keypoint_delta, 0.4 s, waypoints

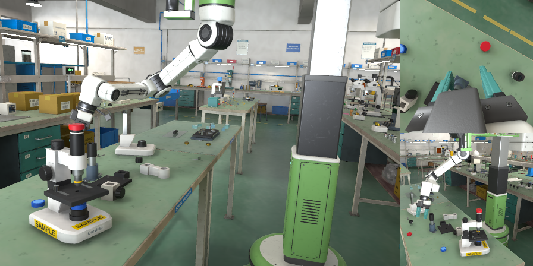R -469 282 1201, -32 94 -15, -41 0 91, 58. Base. Camera 422, 1 19 98, 100 -5 0

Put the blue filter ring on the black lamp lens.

R479539364522498490494499474 B500500500
